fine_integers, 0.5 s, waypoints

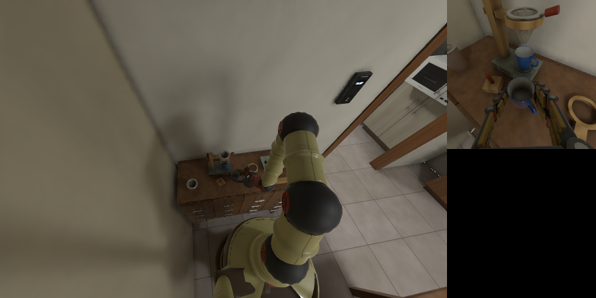R 501 44 77, 57 45 -69, 62 -78 0, 56. Camera 51 184 1020, 59 -7 -81, -11 -99 0
50117,4429,7665,-25191,-8806,-10890,5647

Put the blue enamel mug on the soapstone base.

55600,-12638,11411,-23646,-10984,-10230,4819
